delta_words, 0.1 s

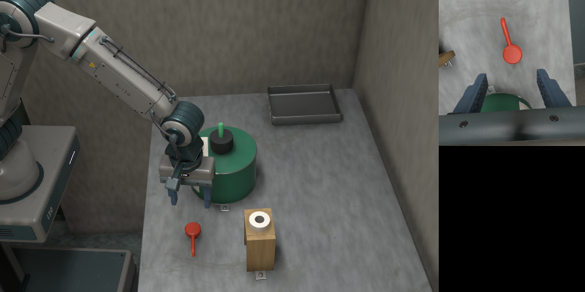R -93 872 767, 0 100 1, -99 0 16, 64. Camera 993, -2 68 73, 100 3 0

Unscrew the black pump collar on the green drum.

R right 10 up 52 away 22 cw 10 open 3
